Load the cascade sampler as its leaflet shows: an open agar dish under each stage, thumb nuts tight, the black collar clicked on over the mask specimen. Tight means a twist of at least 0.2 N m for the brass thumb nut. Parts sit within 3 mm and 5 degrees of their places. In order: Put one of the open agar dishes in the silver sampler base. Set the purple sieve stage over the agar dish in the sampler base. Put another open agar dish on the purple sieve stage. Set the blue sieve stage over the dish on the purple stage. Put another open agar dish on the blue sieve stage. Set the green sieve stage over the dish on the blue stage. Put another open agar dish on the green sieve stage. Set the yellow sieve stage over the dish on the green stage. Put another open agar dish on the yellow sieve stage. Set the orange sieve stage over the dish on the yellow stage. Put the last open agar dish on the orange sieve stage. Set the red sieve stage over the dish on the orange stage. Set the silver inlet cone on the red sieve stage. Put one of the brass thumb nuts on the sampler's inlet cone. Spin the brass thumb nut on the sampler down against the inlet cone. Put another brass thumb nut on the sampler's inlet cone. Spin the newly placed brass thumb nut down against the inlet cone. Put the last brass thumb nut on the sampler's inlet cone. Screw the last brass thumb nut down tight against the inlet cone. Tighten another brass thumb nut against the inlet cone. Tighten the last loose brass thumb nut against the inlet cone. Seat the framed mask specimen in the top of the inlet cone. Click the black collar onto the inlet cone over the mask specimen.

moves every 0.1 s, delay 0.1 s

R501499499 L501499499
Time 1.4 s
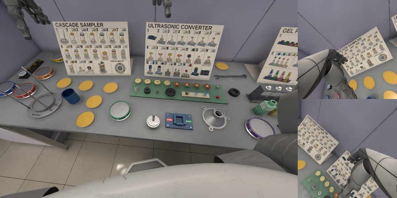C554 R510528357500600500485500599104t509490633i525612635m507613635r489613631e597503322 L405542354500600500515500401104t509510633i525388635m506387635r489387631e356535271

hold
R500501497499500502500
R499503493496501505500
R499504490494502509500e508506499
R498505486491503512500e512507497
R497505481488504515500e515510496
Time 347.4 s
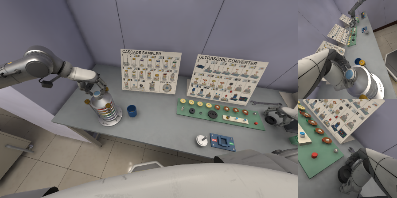C554 R700667325500600500487500599069t512509634i525593635m507594635r489543571e647586244 L435609336500600500404500471033t514475634i526426635m507426635r489454560e352554266

Rt501509500i500495500m500490500 Lt500500499i499499500
R499499499t501503500i500495500m500495500 Li500499500m500499500
Rt500499500i500499500m499500500 Lt500501500i500498500m500498500
Rt500505499i500498500m500498499r500500499 Lt499504500i500494500m500493500r500501501
Rt501510499i500497500m500496499r500500497 Lt499505501m500492501r500502505
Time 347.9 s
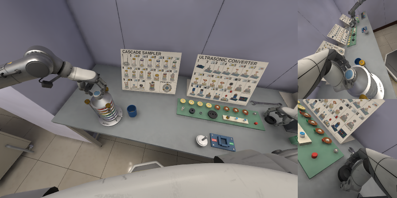C554 R700667325500600500487500599053t513515634i525584635m507585635r489543571e647586244 L435609336500600500404500471038t514477633i526423635m506424635r489454560e352554266

Rt501512499i500496500 Lt499503501m501493501r500503507
Rt501512499i500494499m500494499r500500497 Lm501499500r500502507
Rt500511499i500493499m500493499r500500497 Lt500499500r500500506
Rt500511499r500500497 Lm500502500r500500504
Rt500512499r500500497
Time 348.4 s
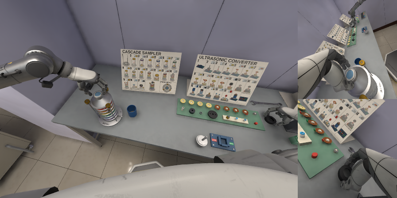C554 R700667325500600500488500599050t513518634i526583635m507584635r489543566e647586244 L435609336500600500404500471047t513481634i525418635m507417635r489457570e352554266

Rt501512499r500501497
Rt501512499r500501497
R499491499t501512498 L499493499500499500500
R499480499t501512498r500501498 L499484499500497500500
R499464499t501512498 L496475498500493500500
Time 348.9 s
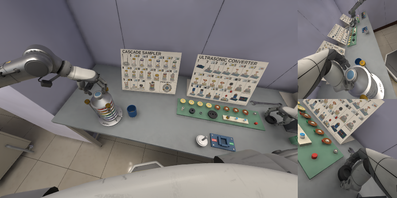C554 R700665324500600500488500599050t513517634i526583635m507584635r489544562e647586243 L435607336500600500405500470046t513480634i525418635m507418636r489457571e352553265

R498450499500499500500t501512499r500501499e511466485 L490469498500487500500
R491445502500498500500t501512499r500502499e511461485 L478476498500484500500
R483445506500497500500t501512499e508461485 L467492497500483499500e490483473
R473452510t501512498i499494499e507464489 L459503497500483499500
R463461515500498501500 L457505497500483500500
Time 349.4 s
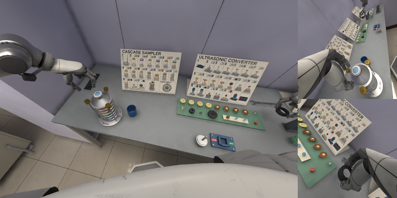C554 R696640327501600500485500599050t513517634i526583635m507584635r489547560e652568235 L424597336500600500415500447046t513480634i525418635m507418636r489457571e348545257

R455471518500497501500 L458505495500483500500
R452480521500497501500 L460505494500483500500
R450487521500497501500 L460505493500483501500
R448489521e501480508 L459505493500483501500
R448490521501498501500e501479512 L459505492500483500500
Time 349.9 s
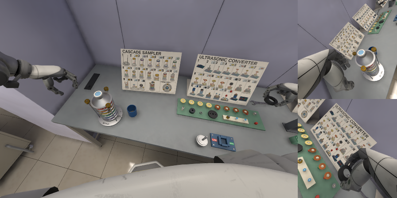C554 R674628337500600499481501598050t513517634i526583635m507584635r489547560e654554233 L405600334500600500434500425046t513480634i525418635m507418636r489457571e345537240

R447490521501497500500 L459505491500483500500
R448490520500497500500 L460505490500483501500
R448489520500497501500 L461504490501483501500
R448490520501497501500 L466504490501485500500
R447490518e497483525 L473503491500488500500
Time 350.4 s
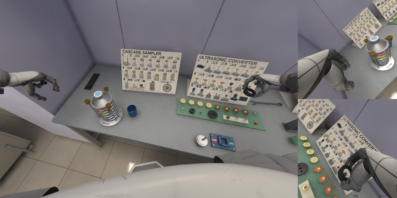C554 R644623350500600499476501597050t513517634i526583635m507584635r489547560e654544242 L382603330500600500464500407046t513480634i525418635m507418636r489457571e346529226

R447490517501498501500e496483526 L483502494500493500500
R446490515500497501500e496489526 L492501497500497501500
R446490514500497500500
R447489514501498500500
R447489512501498501500
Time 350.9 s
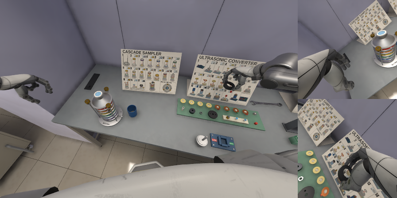C554 R618619358501600499472501596050t513517634i526583635m507584635r489547560e653539255 L376604328500600500472500404046t513480634i525418635m507418636r489457571e347526222

R446489510501497501500
R444489509501497501500
R444489508500497501500 L500499499
R444489506500497501500
R444489504
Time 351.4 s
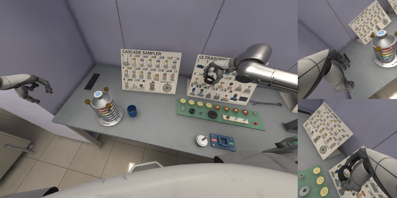C554 R589614364500600500468500595050t513517634i526583635m507584635r489547560e650557269 L376604328500600500472500404046t513480634i525418635m507418636r489457571e347526222

R444489503501498500500
R445489502501497500500
R445490500500497501500
R444490498500497501500
R445489497500497500500
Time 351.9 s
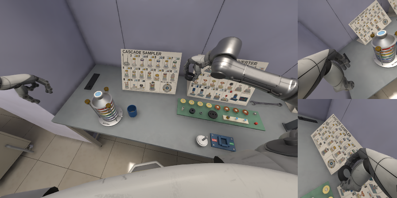C554 R556608366500600500464500593050t513517634i526583635m507584635r489547560e639573289 L376604328500600500472500404046t513480634i525418635m507418636r489457571e347526222

R445489496500497500500
R445489494500497501500
R445490492
R446490491500498500500
R446490490500497500500
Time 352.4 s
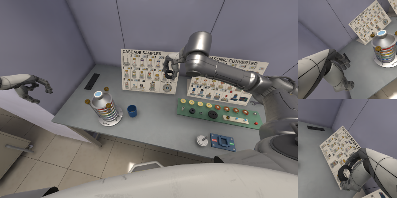C554 R527603364500600500460500592050t513517634i526583635m507584635r489547560e620581311 L376604327500600500472500404046t513480634i525418635m507418636r489457571e347526222

R446489489
R446489487500497501500
R447489486
R448490484501497500500
R448490483
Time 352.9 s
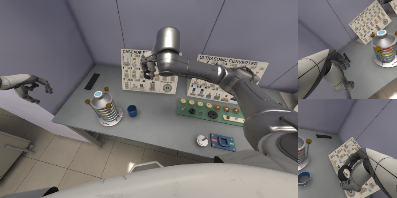C554 R498598358500600500456500590050t513517634i526583635m507584635r489547560e594583327 L376604327500600500472500404046t513480634i525418635m507418636r489457571e348526222

R448490482500498500500
R448490481500497501500e449487515
R449490480500497501500e454475515
R450489480500497501500e453475512
R450489480e449484506
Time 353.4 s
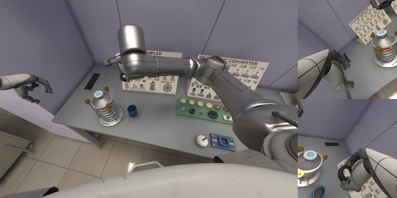C554 R469593349500600500452500588050t513517634i526583635m507584635r489547560e566577337 L376604327500600500472500404046t513480634i525418635m507418636r489457571e348526222

R449489479500498501500e446489501
R450490479500497501500e449489498
R452497480500497501500
R455507482501497501500e460487495
R467516486e476483498
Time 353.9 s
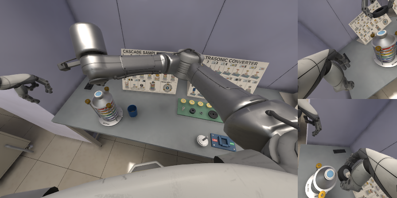C554 R442590339500600499448501585050t513517634i526583635m507584635r489547560e540569338 L376604327500600500472500404046t513480634i525418635m507418636r489457571e348526222

R485522493e493487501
R499518498e503494502
hold
hold
hold
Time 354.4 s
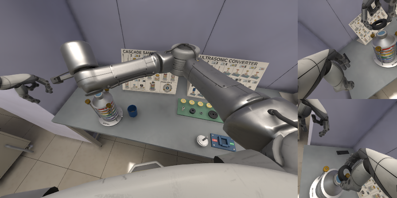C554 R435598336500600500447500585050t513517634i526583635m507584635r489547560e534564338 L376604327500600500472500404046t513480634i525418635m507418636r489457571e348526222

hold
hold
hold
hold
hold
R503500499 L503498499
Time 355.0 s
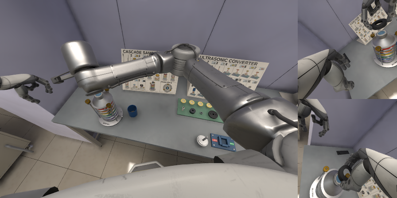C554 R435598336500600500447500585050t513517634i526583635m507584635r489547560e535564338 L376604327500600500472500404046t513480634i525418635m507418636r489457571e348526222

L504498499
hold
hold
hold
R502508498
R503518497
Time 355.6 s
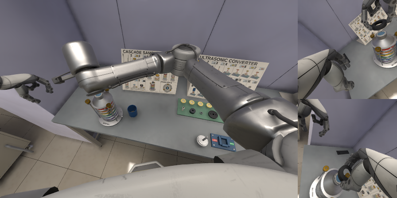C554 R436598336500600500447500585050t513517634i526583635m507584635r489547560e535564338 L377604327500600500472500404046t513480634i525418635m507418636r489457571e348526222

R503522497
R502519498500500500500
R501512499
R501505500 L501499499
R501502498
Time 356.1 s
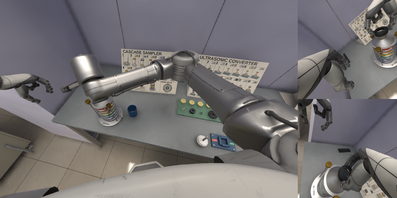C554 R436607336500600500447500585050t513517634i526583635m507584635r489547560e536570337 L377604327500600500472500404046t513480634i525418635m507418636r489457571e348526222

R501501497
R502500497
R504499497
R504499499
R503500501i498493500
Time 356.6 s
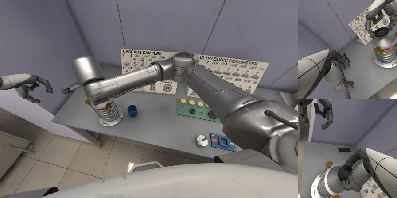C554 R437608335500600500447500585050t513518634i526584635m507585635r489547560e536571336 L377604327500600500472500404046t513480634i525418635m507418636r489457571e348526222

R501500501
R500500500
R500503499
R502506498
R502504498
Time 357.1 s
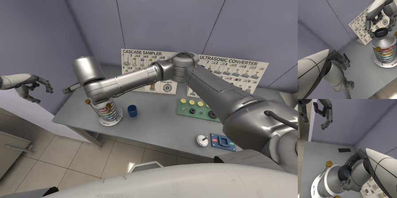C554 R436609336500600500447500585050t513518634i525583636m507584636r489547560e536572337 L377604328500600500472500404046t513480634i525418635m507418636r489457571e348526222

hold
hold
R502501499t503523496i499487498m500487497r500499501
R502502499t505539489i498479495m500480494r500499502
R502503499t506547483i498474493m499475491r500499501
R502504499t506547482
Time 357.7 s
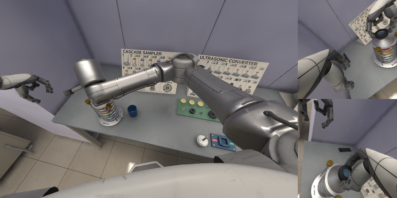C554 R436611335500600500447500585048t513519634i525583636m507584635r489546561e536573336 L377604327500600500472500404046t513480634i525418635m507418636r489457571e348526222

R501506499t506548482i498473493m499474491r500500499
R501507499t506548482
R502509499t506548482r500501499
R501511499t506547482i497474493m499475492
R501512499t505546484i497475494m499476493
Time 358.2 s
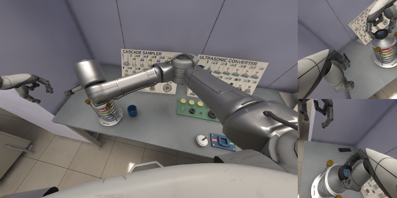C554 R436611336499600501447499585047t513519634i526582635m507583635r489546561e536573337 L377604328500600500472500404046t513480634i525418635m507418636r489457571e348526223

R502512499t505544484i497476494m499477493
Rt505544484
R502512499t505543485i497477494
Rt505544484i498476494
Rt505546484i498475494m499476493
Rt505548482m499475492
R502507498t505548482e500500500
R502502498t505547483
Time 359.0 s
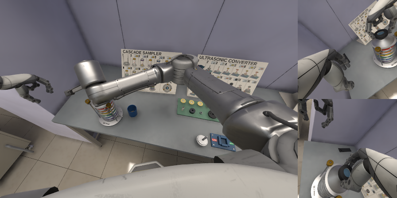C554 R436611336499600501447499585047t513519634i527582635m508583635r489547560e536574337 L377604328500600500472500404046t513480634i525418635m507418636r489457571e347526223

R501498498t505546483m498476492
R502495498t505546483
R502495498t505545484i496476494m499477493
Rt505544485i496477494
Rt505543485m499478493
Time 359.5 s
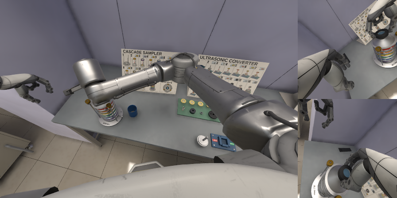C554 R436611335500600500447500585047t513519634i527582635m506583635r489547560e537572336 L377604327500600500472500404046t513480634i525418635m507418636r489457571e348526222

Rt504542486i498477495m499478493
Rt503532491i498483496m499483495
R502498499t501511498i499494499m500494499
R502499499t500499500i499500500m501500500
Ri500501500m501501500
hold
Rt500499500i500501500m499500500
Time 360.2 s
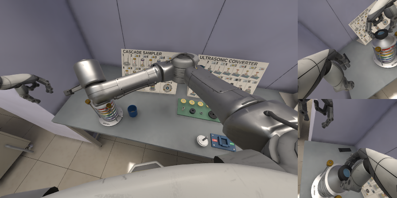C554 R436611335500600500447500585052t513517634i526585635m507586636r489547560e537572336 L377604327500600500472500404046t513480634i525418635m507418636r489457571e348526222

Rt500498500i500502500m500502500
Rt499493500i500506500m500506500r500499503
Rt499492500i500508500m500509500r500497506
Rt499495500i500505500m500505500r500497507
Rt500499500i500501500m499501500r500498507
R500500499t500501500i500498500m500498500
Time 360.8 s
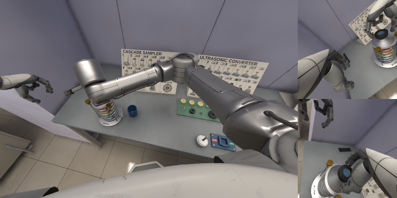C554 R436611335500600500447500585068t512510634i526593636m507594636r489544566e537572336 L377604327500600500472500404046t513480634i525418635m507418636r489457571e348526222

Rm500497500r500500503
Rt500501500
Rr500500501
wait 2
R501487498
R502474499
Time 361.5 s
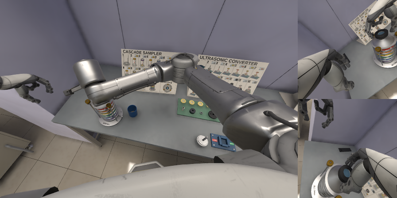C554 R436611335500600500447500585064t512511634i526591636m507591636r489543571e536572336 L377604327500600500472500404046t513480634i525418635m507418636r489457571e348526222

R506460501
R513453504e506471508
R526458510500499500500
R538471516
R547488521
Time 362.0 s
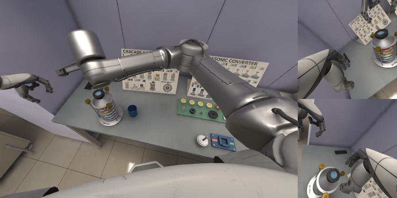C554 R444590339500600500446499584064t512511634i526591636m507591636r489543571e541561340 L377603328500600500472500404046t513480634i525418635m507418636r489457571e348526222

R550503522
R550511523
R550513522499499499500e553508496
R550514522e554506493
R550514521
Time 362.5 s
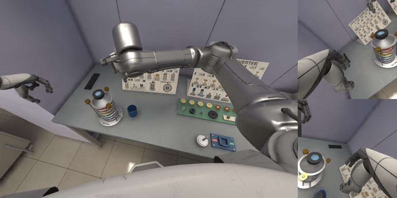C554 R469593350500600500445500584064t512511634i526591636m507591636r489543571e567564340 L377603327500600500472500404046t513480634i525418635m507418636r489457571e348526222

R550513521
R550513522
R549514522
R547513520
R538510516
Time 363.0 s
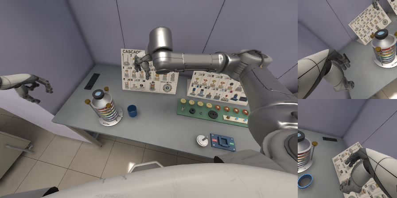C554 R495601362500600499445501584064t512511634i526591636m507591636r489543571e594567332 L377603327500600500472500404046t513480634i525418635m507418636r489457571e348526222

R527507511e522497489
R515503506
hold
hold
R500500499500499500500
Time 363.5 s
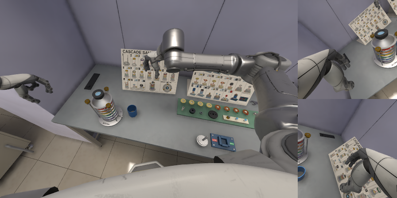C554 R505603367500600499445501584064t512511634i526591636m507591636r489543571e605567327 L376603327500600500472500404046t513480634i525418635m507418636r489457571e347526222

hold
hold
hold
hold
hold
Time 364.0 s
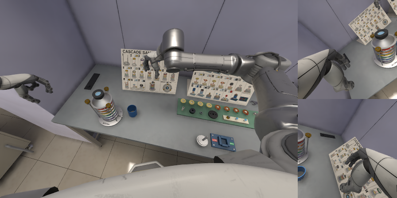C554 R505604367500600499444501583064t512511634i526591636m507591636r489543571e605567327 L376603327500600500472500404046t513480634i525418635m507418636r489457571e347526222

hold
hold
hold
hold
hold
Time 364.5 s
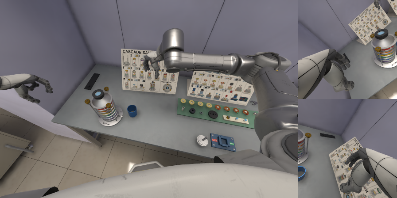C554 R505604367500600499444501583064t512511634i526591636m507591636r489543571e605567327 L376603327500600500472500404046t513480634i525418635m507418636r489457571e348526222

done
